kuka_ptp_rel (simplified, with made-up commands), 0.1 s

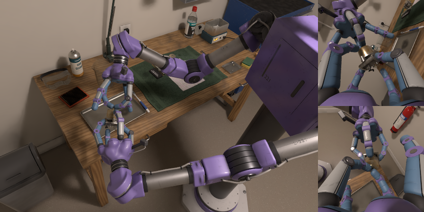R joints 36 13 87 98 -120 105, 710 -167 282, 30 69 -66, 72 -61 -32, 3, tips 0 -11 163, 115 0 177, 0 12 164, -126 0 173. L joints 52 -9 30 -127 102 122, 727 -120 246, -3 -100 -1, -94 4 -33, 38, tips 0 27 176, 60 0 179, 0 -31 179, -59 0 178. Camera 782 438 993, -27 -61 -75, -95 30 10

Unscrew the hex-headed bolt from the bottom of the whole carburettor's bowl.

R: PTP_REL {A1 0.30, A2 0.20, A3 -0.21, A4 0.29, A5 -0.17, A6 0.12}
R: GRIP(0.0)
L: PTP_REL {A1 0.04, A2 0.01, A3 -0.09, A4 0.02, A5 -0.01, A6 -0.04}
L: GRIP(23.1)
